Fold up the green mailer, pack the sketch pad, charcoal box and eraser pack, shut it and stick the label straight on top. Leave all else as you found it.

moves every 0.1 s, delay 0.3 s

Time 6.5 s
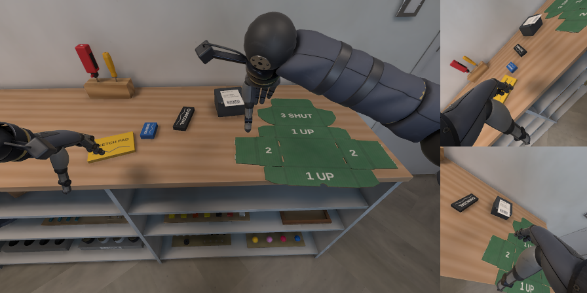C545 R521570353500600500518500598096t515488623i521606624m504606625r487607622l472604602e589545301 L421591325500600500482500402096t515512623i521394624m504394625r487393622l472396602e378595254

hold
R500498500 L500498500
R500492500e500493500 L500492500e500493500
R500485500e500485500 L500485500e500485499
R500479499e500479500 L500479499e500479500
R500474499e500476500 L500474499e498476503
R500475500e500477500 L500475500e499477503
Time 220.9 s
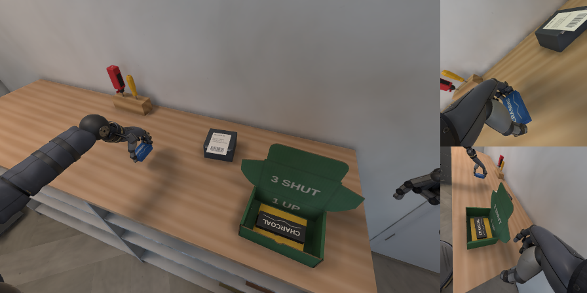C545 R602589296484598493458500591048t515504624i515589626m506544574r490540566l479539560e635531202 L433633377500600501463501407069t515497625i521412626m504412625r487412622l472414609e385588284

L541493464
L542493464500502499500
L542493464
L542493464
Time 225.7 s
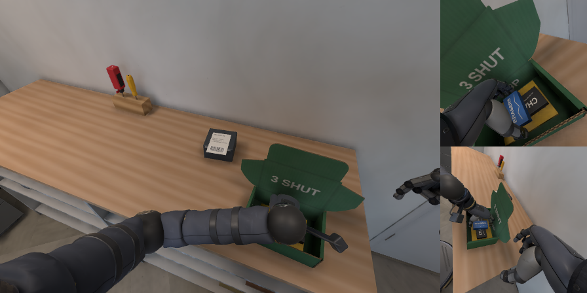C545 R602589296484598493458500591048t515504624i515589626m506544574r490540566l479539560e635531201 L549637313500600501456501410087t515504624i521402626m504402625r487402622l472403606e461614297

L467473501499503499500
L454485505498504499500m500501500e455493513
L448491507498505498500e443489513
L446493508499505498500e438490506
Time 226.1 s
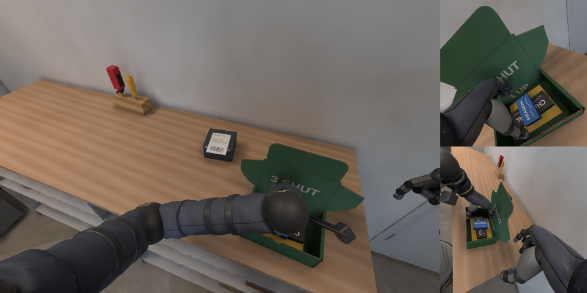C545 R602589296484598493458500591048t515504624i515589626m506544574r490540566l479539560e635531202 L541623313501600500455501411087t515504625i521402626m504402625r487402622l472403606e457611302

L446494508498505499500e438492497
L447494507498504499500e438491491
L447494507498504498500
L447494508498505498500
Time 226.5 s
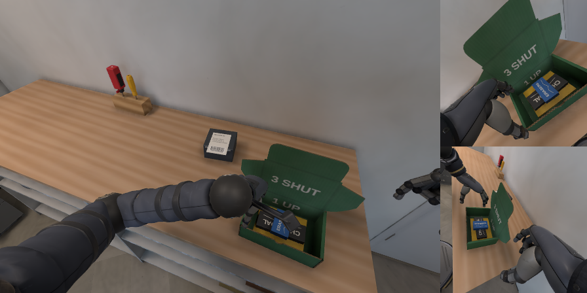C545 R602589296484598493458500591048t515504624i515589626m506544574r490540566l479539560e636531201 L519619316504600498448500414087t515504625i521402626m504402625r487402622l472403606e432607304

L446493508499505499500
L446493508499505499500
L447494508498504498500
L447494508498504498500
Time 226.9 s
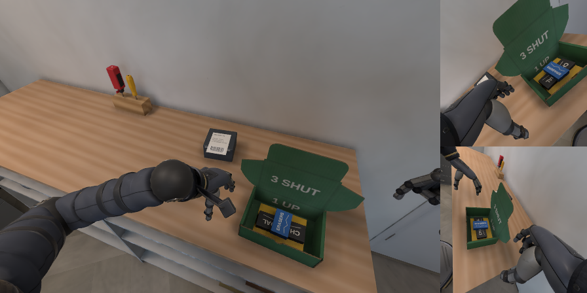C545 R602589296484598493458500591048t515504624i515589626m506544574r490540566l479539560e635531201 L497617319506600496443500418087t515504625i521402626m504402625r487402622l472403606e405599296

L446494507498505499500
L446494507498505499500
L447494508498504498500
L447493508498504498500
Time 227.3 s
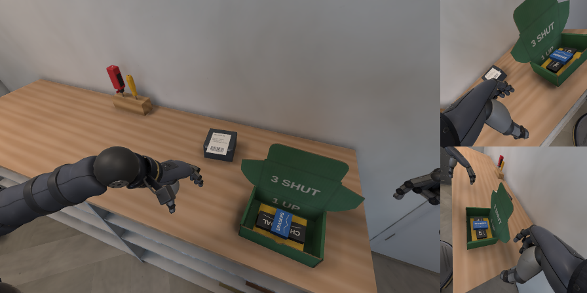C545 R602589296484598493458500591048t515504624i515589626m506544574r490540566l479539560e635531201 L474614322508599492437499422087t515504625i521402626m504402625r487402622l472403606e379581280

L447493508499505498500
L447493508499505498500
L446493508498504498500e500451476
L458494507499503498500
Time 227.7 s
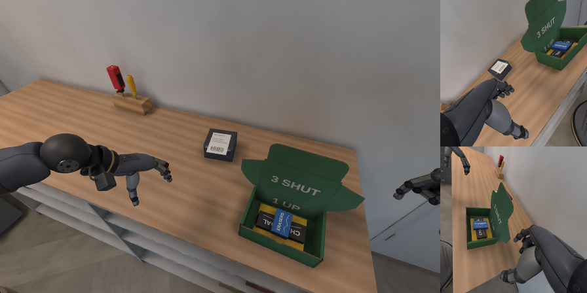C545 R602589296484598493458500591048t515504624i515589626m506544574r490540566l479539560e636531201 L451611325510599490432499427087t515504625i521402626m504402625r487402622l472403606e368550264

L479497503
L495500500
hold
hold
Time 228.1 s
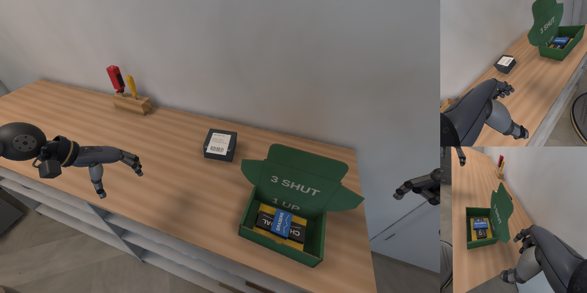C545 R602589296484598493458500591048t515504624i515589626m506544574r490540566l479539560e636531202 L435609328513598488429501430087t515504625i521402626m504402625r487402622l472403606e368536256

hold
hold
L500501499
hold
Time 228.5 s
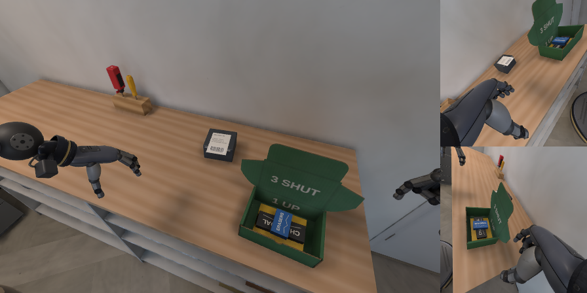C545 R602589296484598493458500591048t515504624i515589626m506544574r490540566l479539560e635531201 L435609328512598488429500430087t515504625i521402626m504402625r487402622l472403606e367536256

hold
hold
B496500495
B486500481
L501499499 B473501462
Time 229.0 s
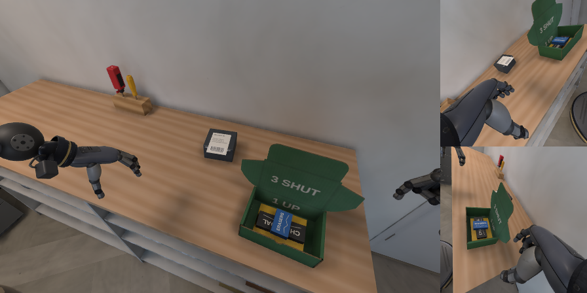C545 R602589296484598493458500591048t515504624i515589626m506544574r490540566l479539560e635531201 L435609327512598488428500430087t515504625i521402626m504402625r487402622l472403606e368536256

R501499494 B463502448
B460502444
B463502450
B472501463
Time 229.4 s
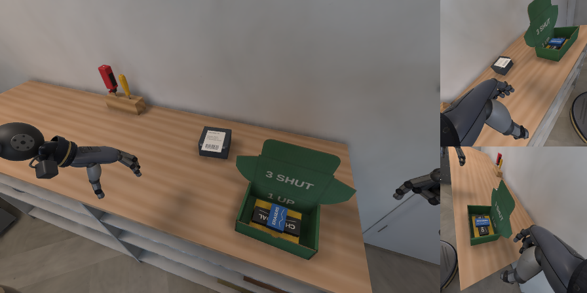C545 R602589295484598492458501591048t515504624i515589626m506544574r490540566l479539560e635530194 L435610327513598487429500430087t515504625i521402626m504402625r487402622l472403606e368536255

B486500482
R498501506
R499501506 L499502504
L500501502
